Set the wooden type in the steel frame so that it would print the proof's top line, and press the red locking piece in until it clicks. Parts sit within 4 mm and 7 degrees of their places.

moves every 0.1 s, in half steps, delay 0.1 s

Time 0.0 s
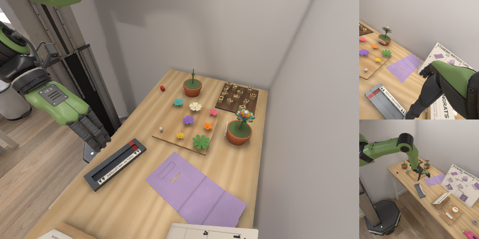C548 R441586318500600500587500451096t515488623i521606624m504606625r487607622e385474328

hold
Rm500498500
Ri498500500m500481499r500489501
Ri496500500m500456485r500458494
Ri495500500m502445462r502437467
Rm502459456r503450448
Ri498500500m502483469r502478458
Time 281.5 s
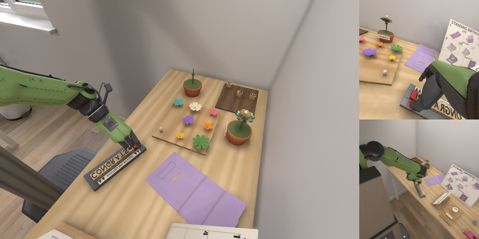C548 R456628340517597515573498432039t515510624i515584625m506543574r490540566e400530308

R501484498499498497500
R503476497499500496500
R504464495500500494500
R503446497499500491500
R500434500498500489500
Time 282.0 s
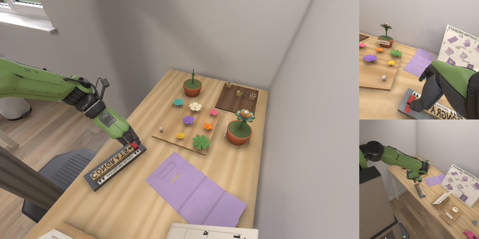C548 R457619339522597514573493432039t515509624i515584625m506543574r490540566e406521306

R494436506499498491500
R486444510500496494500
R483458511499496496500
R484472509
R490484505501500498500
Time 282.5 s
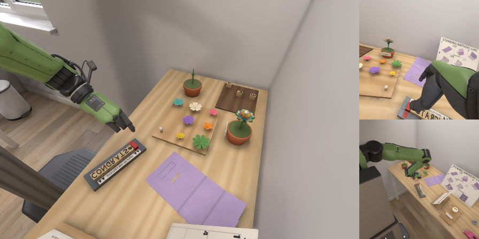C548 R454606341527595514574488434039t515509624i515584625m506543574r490540566e416506308

R496492501
R498498499
hold
hold
hold
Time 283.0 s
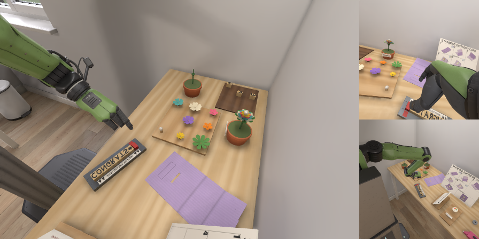C548 R453605342528595514574488434039t515509624i515584625m506543574r490540566e418504309

hold
hold
hold
hold
hold
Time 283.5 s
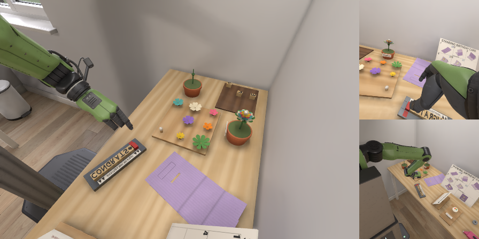C548 R453605342528595514574488434039t515509624i515584625m506543574r490540566e418504309

done
